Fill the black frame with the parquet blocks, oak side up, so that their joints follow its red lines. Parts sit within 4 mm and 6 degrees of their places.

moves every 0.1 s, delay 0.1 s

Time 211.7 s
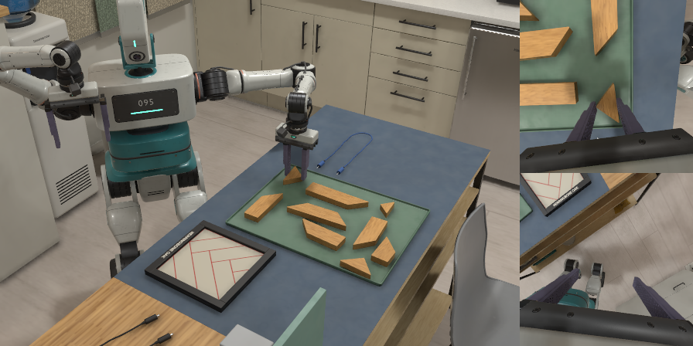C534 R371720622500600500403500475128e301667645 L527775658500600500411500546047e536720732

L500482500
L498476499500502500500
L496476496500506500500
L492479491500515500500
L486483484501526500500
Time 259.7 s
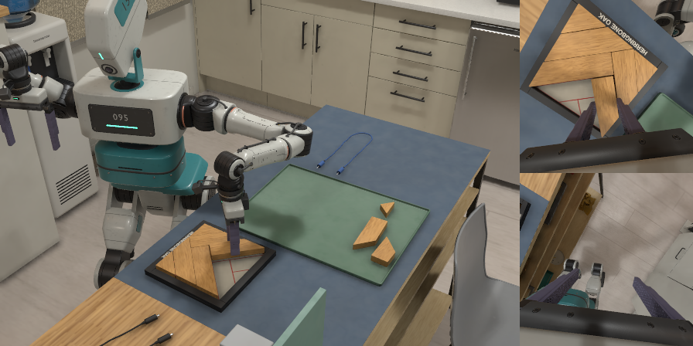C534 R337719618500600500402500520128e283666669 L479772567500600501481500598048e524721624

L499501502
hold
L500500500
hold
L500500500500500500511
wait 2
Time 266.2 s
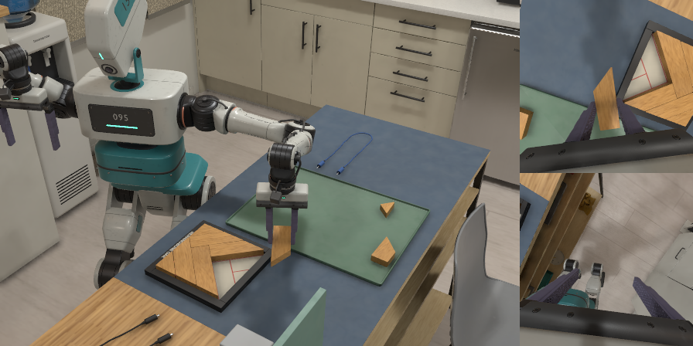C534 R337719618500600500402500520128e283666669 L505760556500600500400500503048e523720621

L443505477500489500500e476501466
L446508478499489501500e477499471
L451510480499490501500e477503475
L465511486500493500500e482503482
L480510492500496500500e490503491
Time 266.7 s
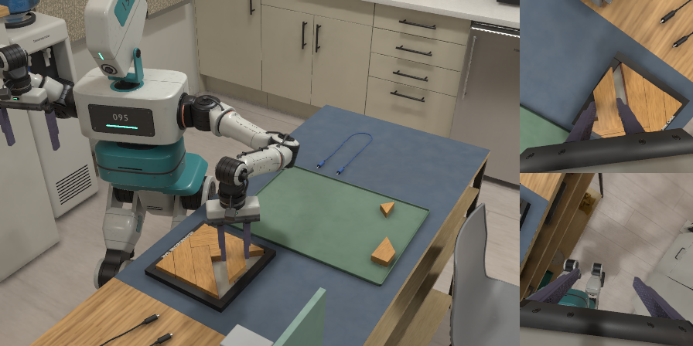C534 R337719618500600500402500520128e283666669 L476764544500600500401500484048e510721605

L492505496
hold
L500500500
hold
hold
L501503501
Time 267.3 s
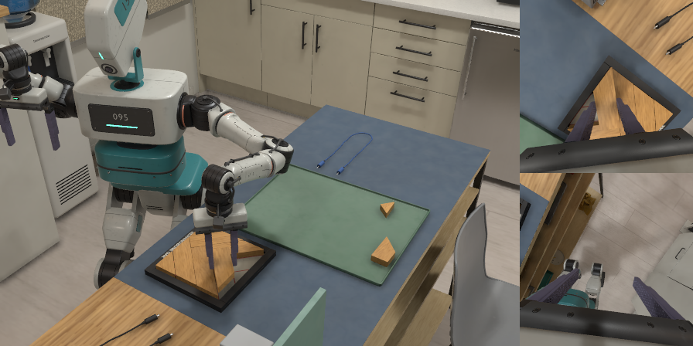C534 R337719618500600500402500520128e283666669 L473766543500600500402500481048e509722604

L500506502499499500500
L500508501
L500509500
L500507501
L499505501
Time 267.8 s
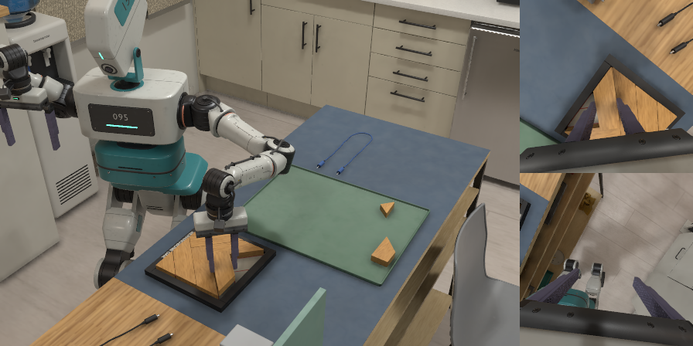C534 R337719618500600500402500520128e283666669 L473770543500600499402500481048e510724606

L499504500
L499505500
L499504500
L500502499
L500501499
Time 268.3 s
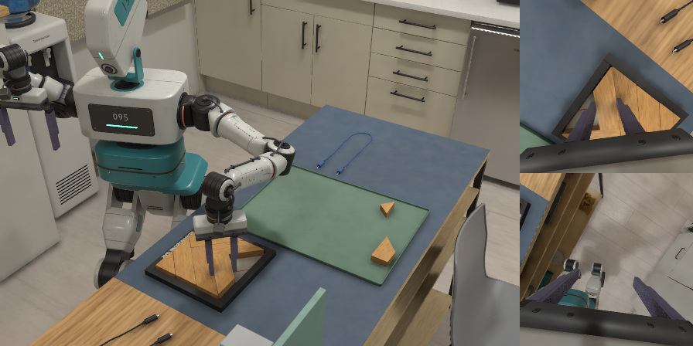C534 R337719618500600500402500520128e283666669 L473773543500600499402500481048e510725606

hold
hold
L500500500500500500511
hold
hold
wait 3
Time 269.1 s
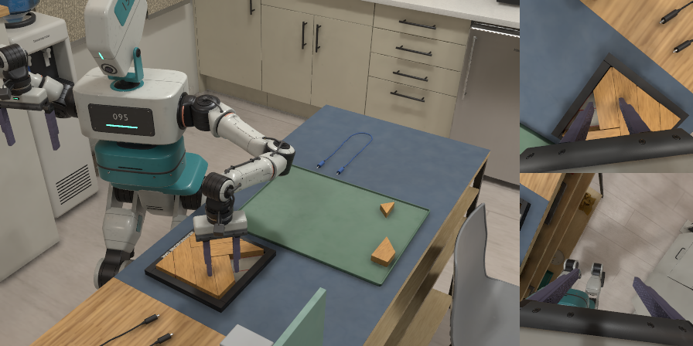C534 R337719618500600500402500520128e283666669 L473773543500600499402500481059e510725606

L503494501500501500500
L510482503500503500500
L523475507500506500500
L540477511501509500500
L553484514501512500500
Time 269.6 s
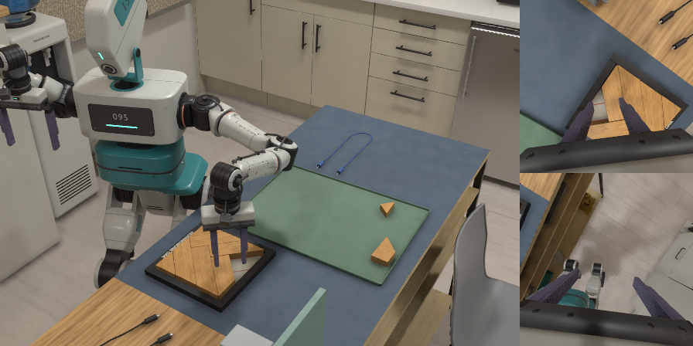C534 R337719618500600500402500520128e283666669 L483764546500600500401500489059e514721610

L559492517500514500500
L561498518500515500500
L562499517500515500500
L562500517500515499500
L562500517500515499500
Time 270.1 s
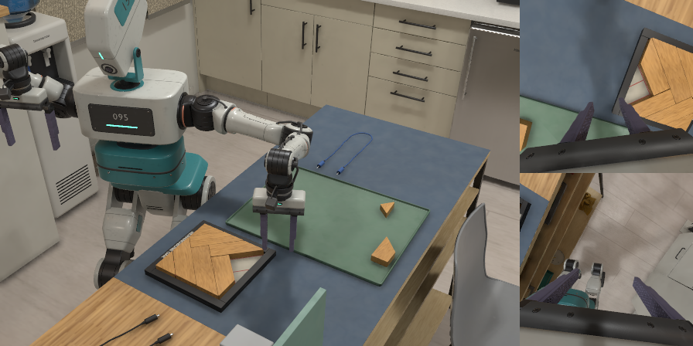C534 R337719618500600500402500520128e283666669 L516762555499600500401499517059e526719626

L562500517500515499500
L562500517500515499500
L562501517500515499500
L561503517500515499500
L560507517500515499500
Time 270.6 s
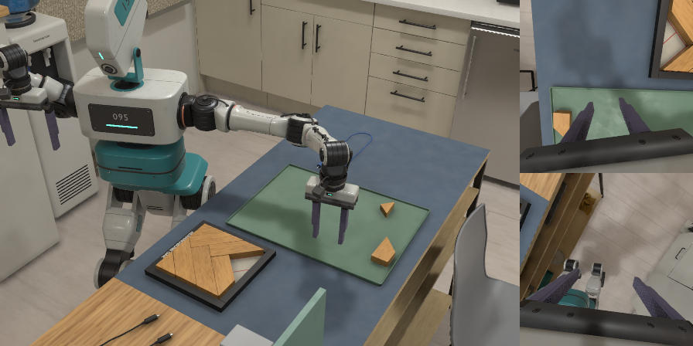C534 R337719618500600500402500520128e283666669 L550762564499600500410499543059e529718633

L557511515500514499500
L545512511500511499500
L529512507500507499500
L515508503500504498500
L506503500
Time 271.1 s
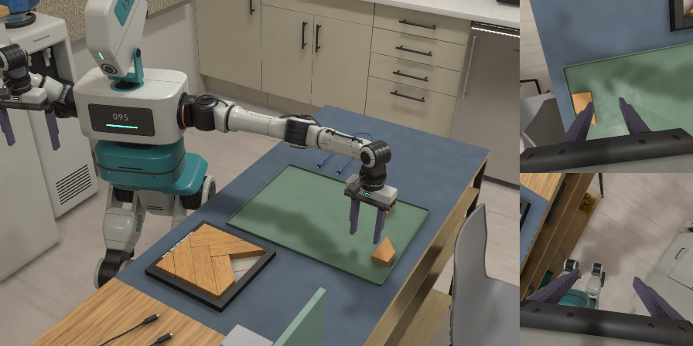C534 R337719618500600500402500520128e283666669 L571768570499600500419499558059e527717629

hold
hold
hold
hold
L503501497499500499460
L508502495498500497460
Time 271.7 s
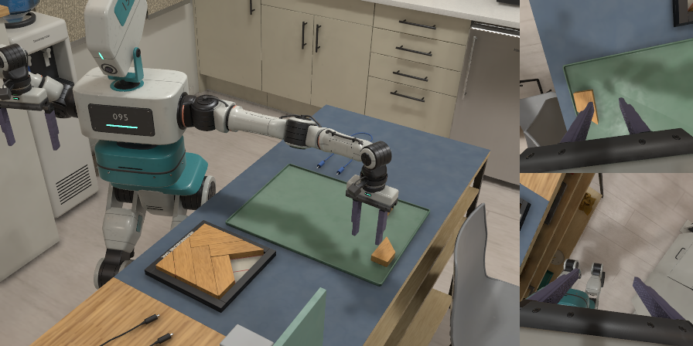C534 R337719618500600500402500520128e283666669 L571768570500600500419500559059e527717629

L515503490496500494460
L522504486493500492461
L525504484492500491500
L525504486493500491500
L518503489495500493500
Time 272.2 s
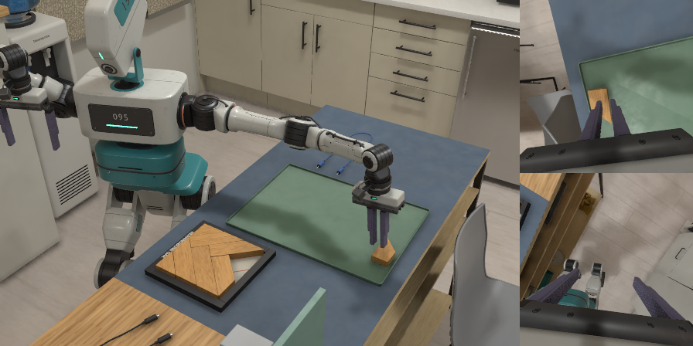C534 R337719618500600500402500520128e283666669 L581770564513599490420516558014e527718629

L510502493497500495500
L505506497498500497500
L502509500
L499507501
L496504503
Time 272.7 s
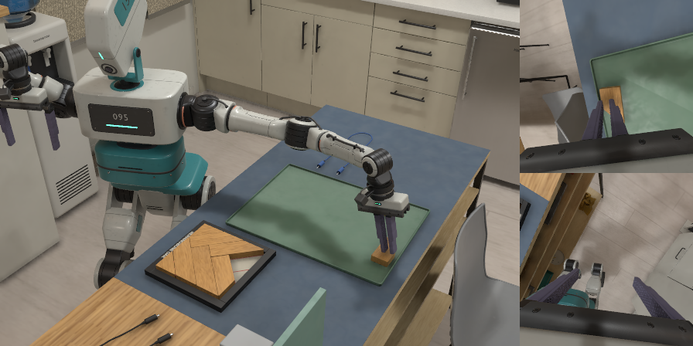C534 R337719618500600500402500520128e283666669 L585773561519597485421524557014e528719631

L492504507
L490504511
L487504514
L485504515
L485504515
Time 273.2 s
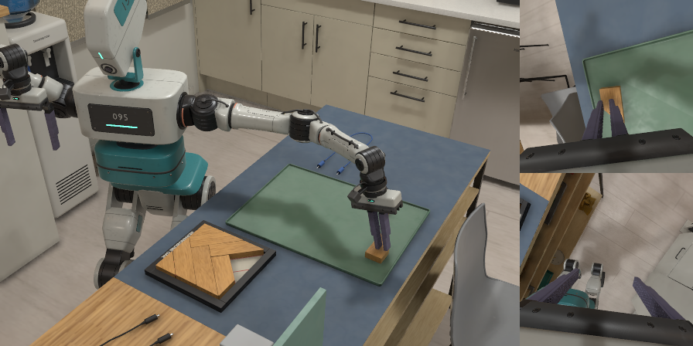C534 R337720618500600500402500520128e283666669 L580773566520597485421525557014e533716644

L487504513e505495520
L490504510e503499513
L494503506e502500507
L497498503
L499492502501500502500
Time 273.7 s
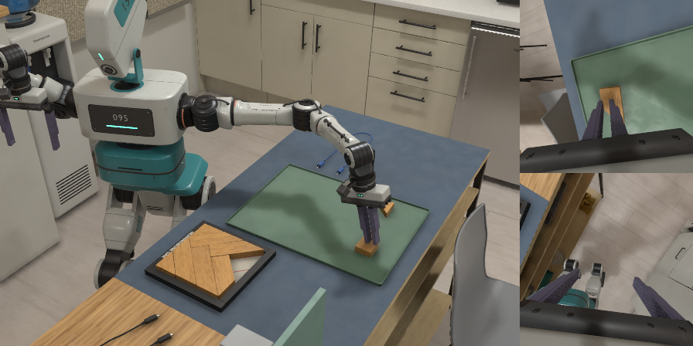C534 R337719618500600500402500520128e283666669 L575773571519597485421524557014e534715650

L498490502504500506500
L496492502508500510500
L495495502510500512500
L494496503509500512500
L495498502506500507500
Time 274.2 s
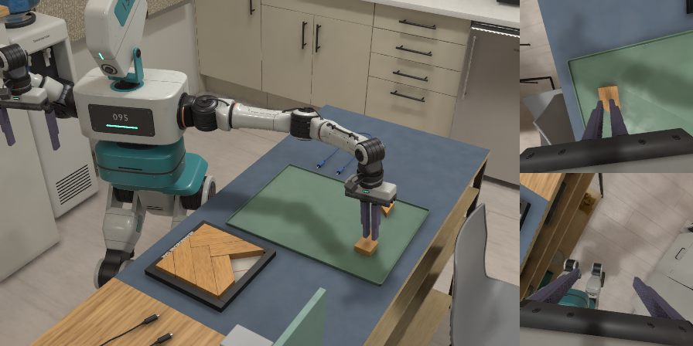C534 R337719618500600500402500520128e283666669 L574769572504600496419505559014e529718633

hold
hold
hold
L500501500500500500540
L500502500500500500540
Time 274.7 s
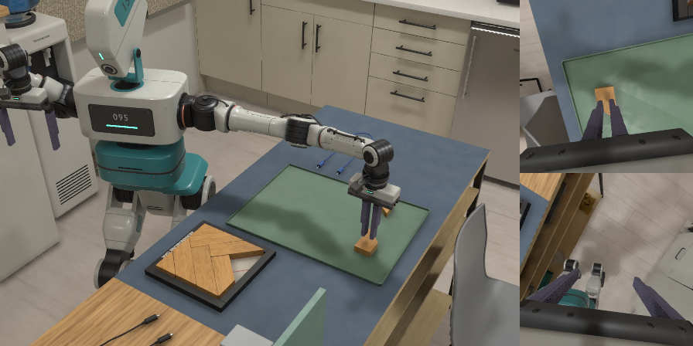C534 R337719618500600500402500520128e283666669 L573768573500600500419500559014e528718631

L501504500500500500540
L501505500500500500540
L500506500500500500532
L500506500
L500504499
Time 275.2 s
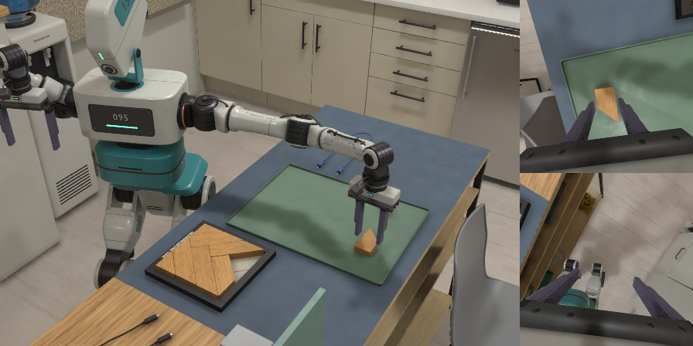C534 R337719618500600500402500520128e283666669 L573771573500600500419500559054e528718631

L500503499
L500507500
L500510501
L500507500
hold
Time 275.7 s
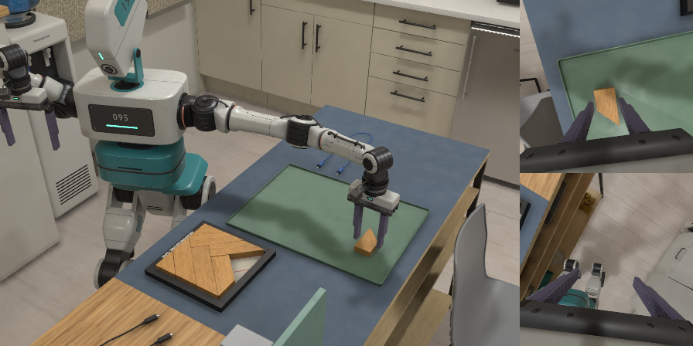C534 R337719618500600500402500520128e283666669 L573774573500600500419500559059e529719632

L500500500
hold
L500500500500500500460
L500500500500500500460
L500500500500500500460
hold
L500500500500500500490
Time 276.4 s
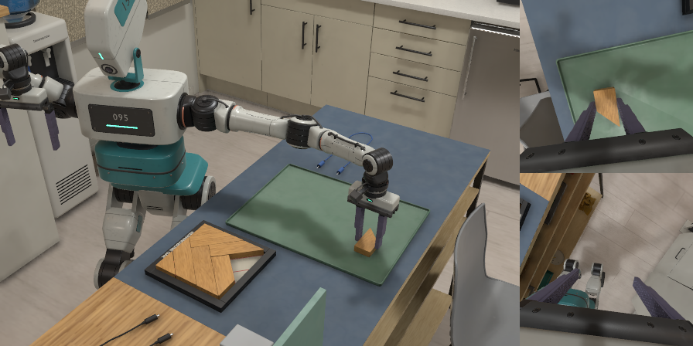C534 R337719618500600500402500520128e283666669 L573775572500600500419500559048e529719632

L500500500500500500490
L500498500500500500490
L500489500
L499478500
L493475499500502500500
L484477496500504500500
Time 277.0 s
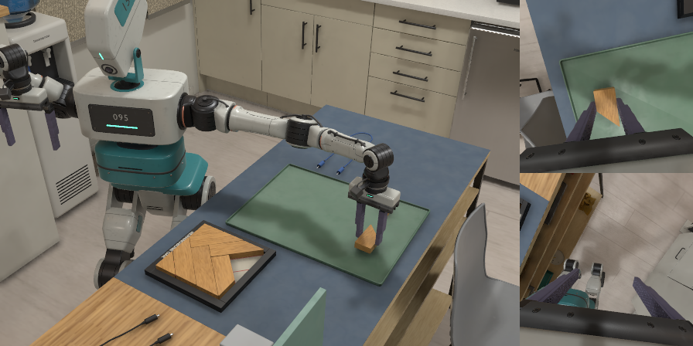C534 R337719618500600500402500520128e283666669 L572768572500600500419500559048e528718631

L468481493500508500500
L452486490500512500500
L443492489501514500500
L438496488501515501500
L435499488500516502500
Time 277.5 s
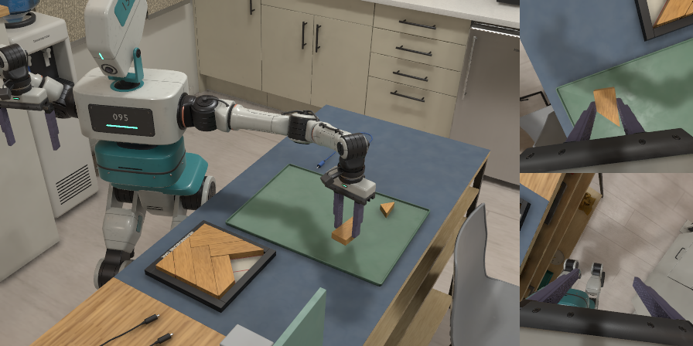C534 R337719618500600500402500520128e283666669 L550760568502600500432501574048e530718636

L435501488500516502500
L435501487500516501500
L435501486500516501500e493502482
L436502486500516501500e491502478
L437505487500516501500e489504475
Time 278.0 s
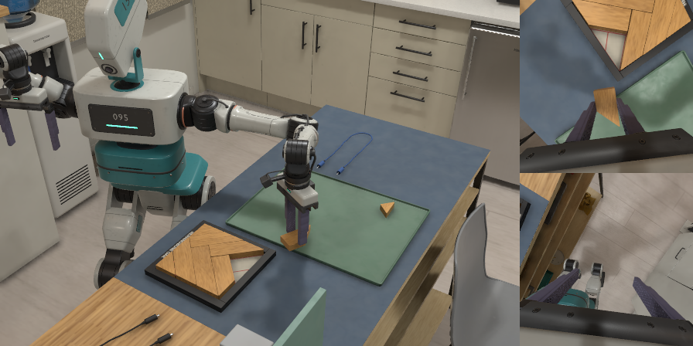C534 R337719618500600500402500520128e283666669 L515760561501600500457501590048e527719629

L440509488500515501500e486506473
L446510489500513501500
L461511492500510501500
L478510495500506501500
L491506498
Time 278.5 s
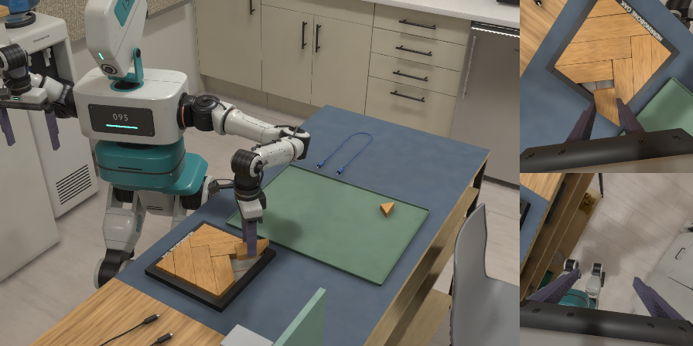C534 R337719618500600500402500520128e283666669 L488766556501600500480500598048e521722618

hold
hold
hold
L500502500
L500504499
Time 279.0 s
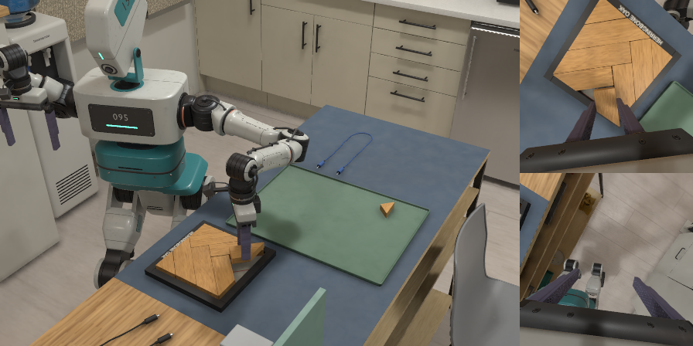C534 R337719618500600500402500520128e283666669 L486767556500600500481500598048e521722618

L500508499
L500510500
L500508501
L499504501
L499504501
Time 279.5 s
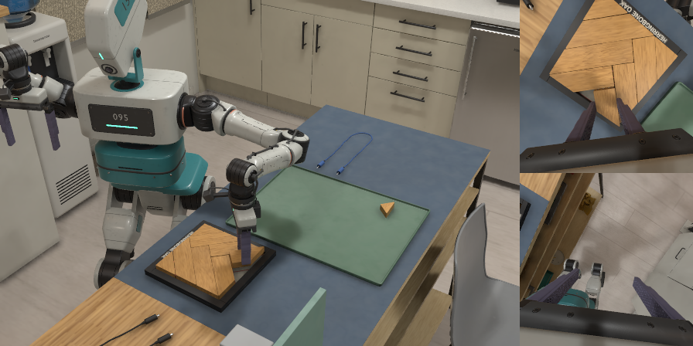C534 R337719618500600500402500520128e283666669 L486771556500600500481500598048e521723619

L499506501
L500505500
L501503500
hold
L501500501
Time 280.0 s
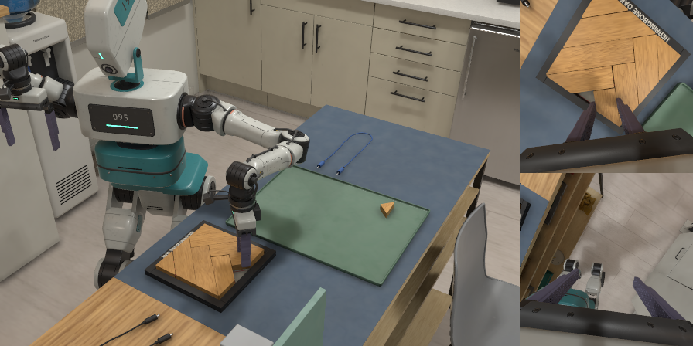C534 R337719618500600500402500520128e283666669 L486773556500600500481500598048e522724619

hold
L500500500
L500500500500500500510
hold
hold
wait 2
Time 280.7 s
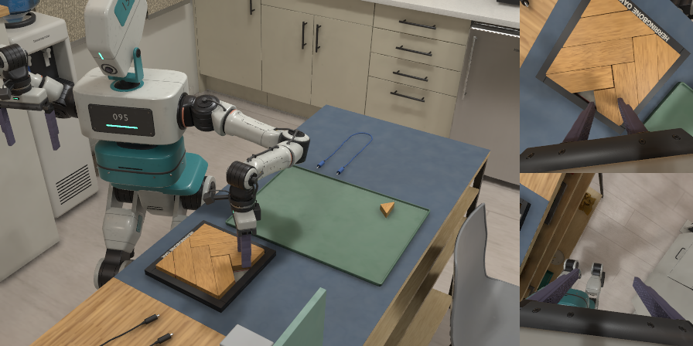C534 R337719618500600500402500520128e283666669 L486773556500600500481500598058e522724620

hold
L501498500
L506487503500499500500
L515477508500497500500
L530476517500493500500
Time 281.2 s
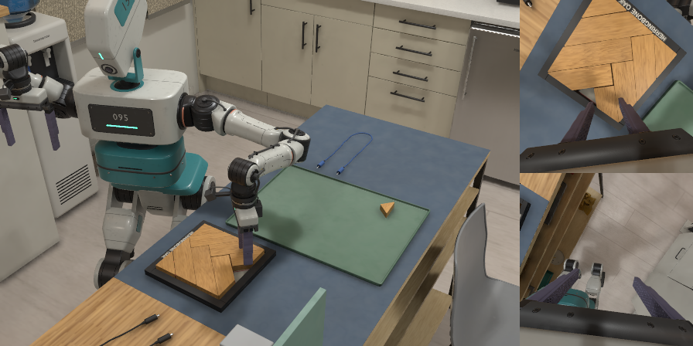C534 R337719618500600500402500520128e283666669 L490768557500600500479500598058e523722621

L544480525500490500500
L554488530500488500500
L557495532501488500500
L558499533501487500500
L558500533500487500500
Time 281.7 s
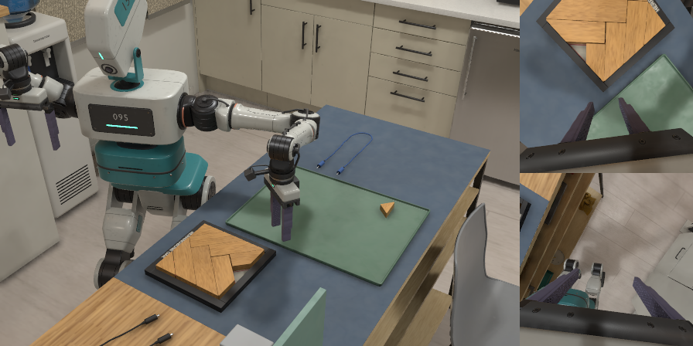C534 R337719618500600500402500520128e283666669 L518762573500600500458500591058e533716644

L559500533500487500500e507490540
L559500532501487499500
L558500532501487499500
L559500533500487499500
L559500533500487500500
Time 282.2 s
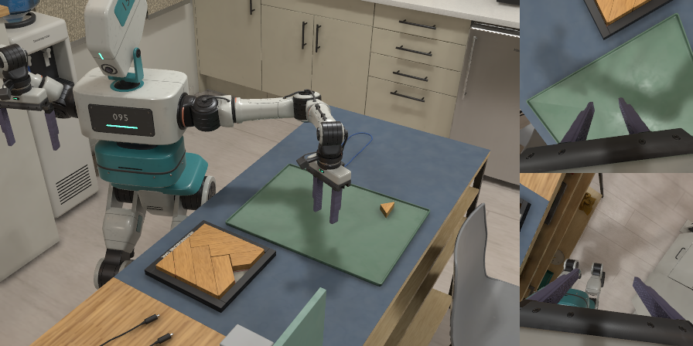C534 R337719618500600500402500520128e283666669 L550762591500600500437500577058e535711662

L559500532500487500500
L558503532500487499500
L558505532501487499500
L555509530501487499500
L549512526500489499500
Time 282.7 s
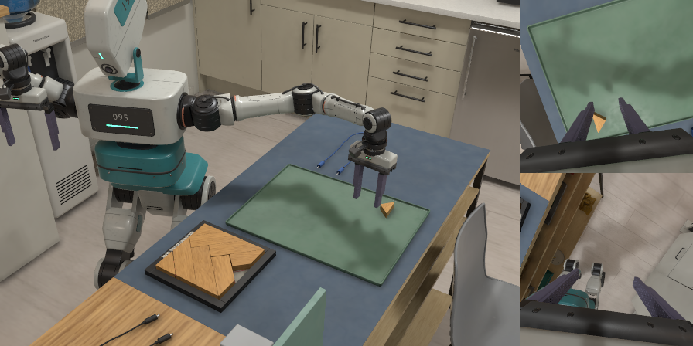C534 R337719618500600500402500520128e283666669 L582764608498600500420499559058e534710664

L536512519500492498500
L521511511
L510506503501498499500
L503502500
L500501499500500499500
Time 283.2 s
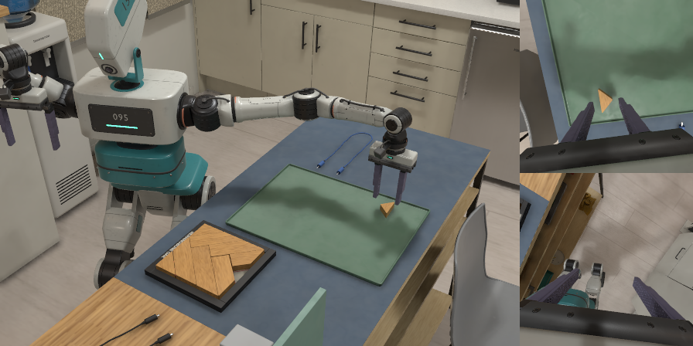C534 R337719618500600500402500520128e283666669 L593768614499600500415499552058e534711660

hold
hold
hold
hold
L499508500
L499515499
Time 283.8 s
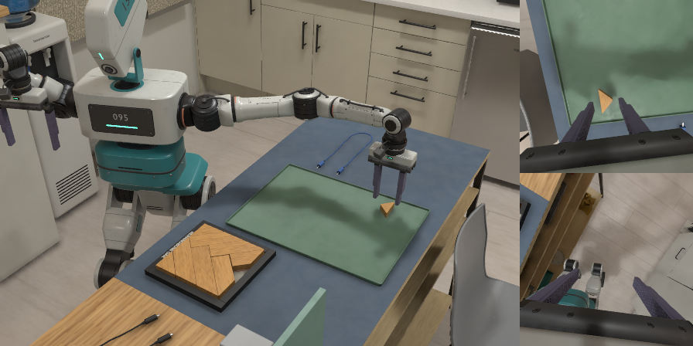C534 R337719618500600500402500520128e283666669 L593769614500600500415500553058e534711661

L500515499
L500511500
hold
L500501500
L500500500
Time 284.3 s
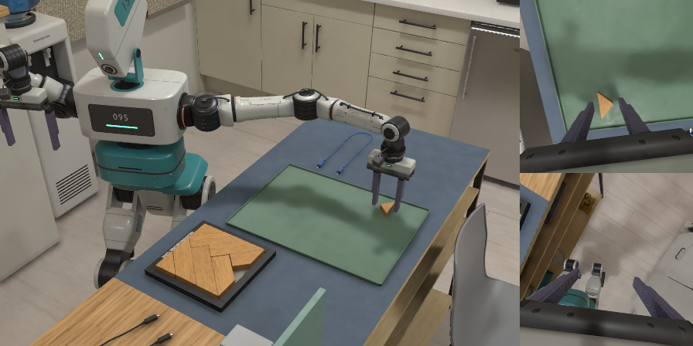C534 R337719618500600500402500520128e283666669 L593775614500600500415500553058e535711662

hold
L500500500500500500460
L500500500500500500460
L500500500500500500460
hold
L500500500500500500461
hold
L500498500
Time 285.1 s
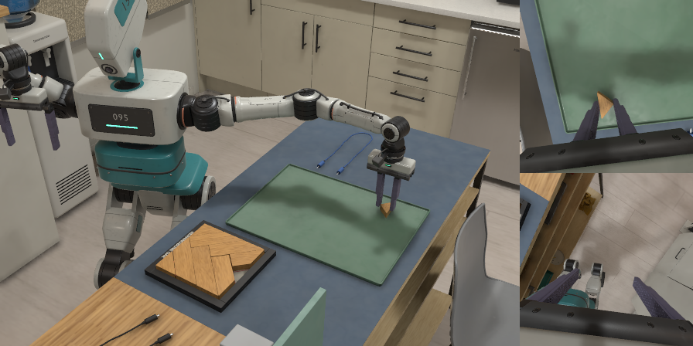C534 R337719618500600500402500520128e283666669 L593775614500600500415500553032e535711662

L500488500
L499478500
L494475497
L487478491
L473482482
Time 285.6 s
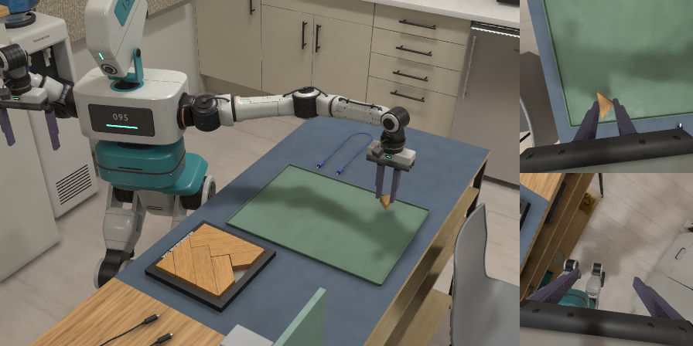C534 R337719618500600500402500520128e283666669 L590764612500600500415500553032e534710662

L459486474e500501508
L450491469500501501500
L446496466
L445500465
L444501465500501501500
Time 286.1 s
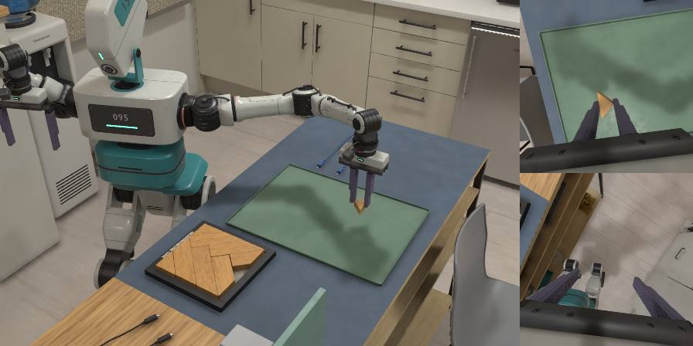C534 R337719618500600500402500520128e283666669 L564760596501600500415501553032e534710663

L444500465
L445500465
L445501465
L445501465500501501500
L446500465
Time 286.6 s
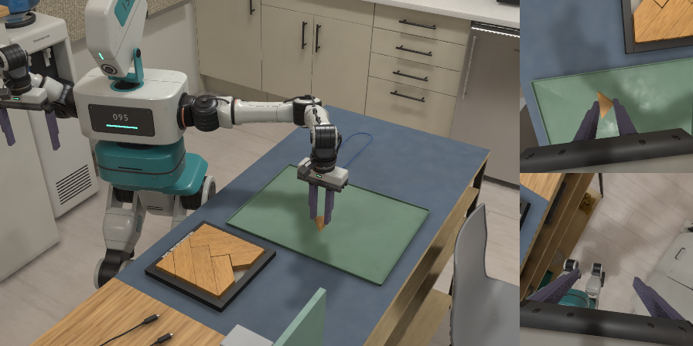C534 R337719618500600500402500520128e283666669 L533760577500600500416500554032e534714649

L446500465
L446500465
L446501466500501501500
L446502466e480507456
L446505465
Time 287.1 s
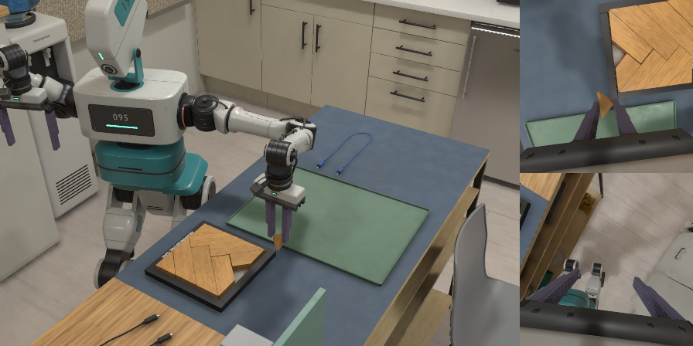C534 R337719618500600500402500520128e283666669 L504761558499600501417499555032e525721625

L449508467499501500500
L454511471
L468511479e483500479
L481510488e492498491
L492505495e498498498
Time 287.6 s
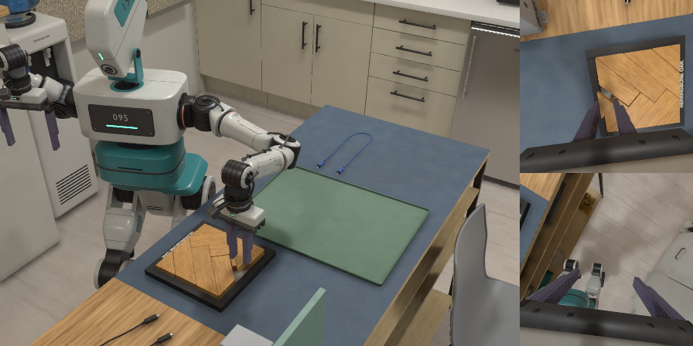C534 R337719618500600500402500520128e283666669 L483766545500600501417500556032e514722609

hold
L500500500
hold
hold
L500503501
L500506502
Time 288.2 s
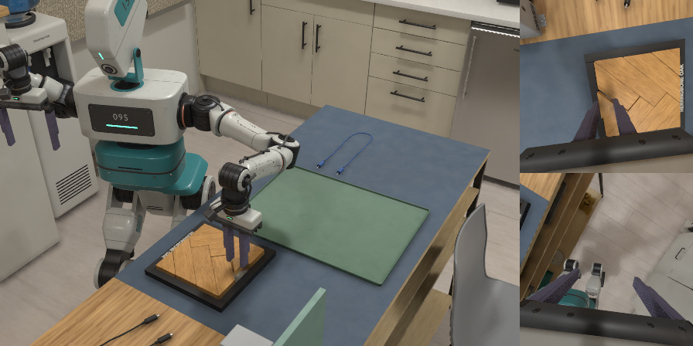C534 R337719618500600500402500520128e283666669 L482767545499600500417499556032e514722609

L501508501
L501509500
L500508501
L499505501
L499505500
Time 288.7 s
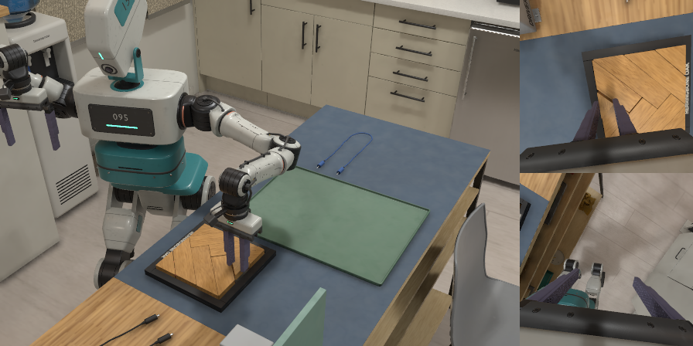C534 R337719618500600500402500520128e283666669 L482771546499600500417499556032e515723610

L500506500
L501505500
L501503499
hold
hold
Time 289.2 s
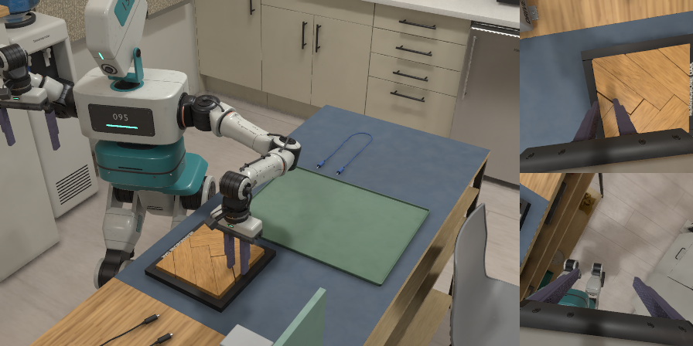C534 R337719618500600500402500520128e283666669 L482773545499600500417499556032e515724610

hold
L500501500500500499515
hold
L500501500500500500500
hold
hold
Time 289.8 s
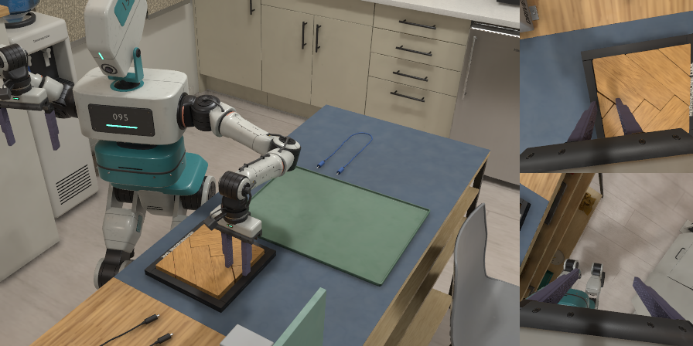C534 R337719618500600500402500520128e283666669 L482773545500600500417500556047e515724610

hold
L500496501
L500486502
L499473506
L496463512e503485502
Re500501499 L495457521e507476507
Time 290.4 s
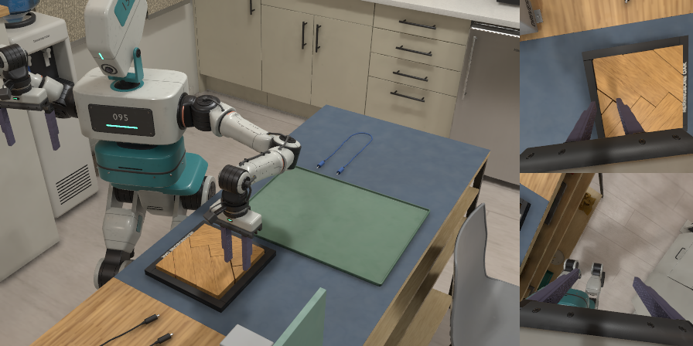C534 R337719618500600500402500520128e283666669 L482765547500600500417500556047e515720611

L493455531e510472513
L492458538e511473516
L491462541e511477518
L492470537e509477518
L494480529e507483515
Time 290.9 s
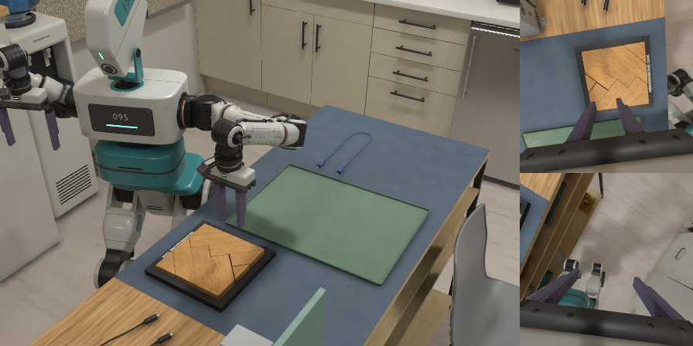C534 R337719618500600500402500520128e283666669 L478742566500600499417501556047e521706619

L496488519e504489510
hold
L499499501
hold
hold
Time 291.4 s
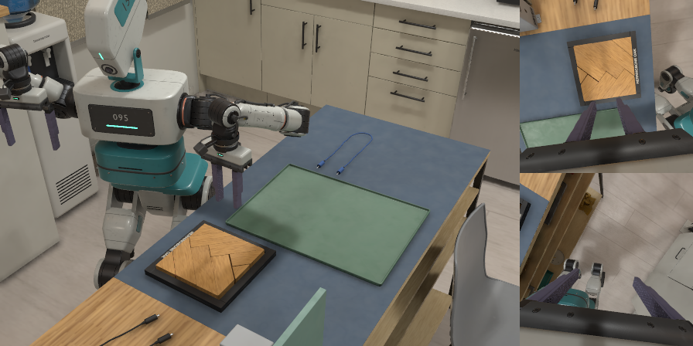C534 R337719618500600500402500520128e283667669 L476738572500600500417500556047e522704622

hold
hold
hold
hold
hold
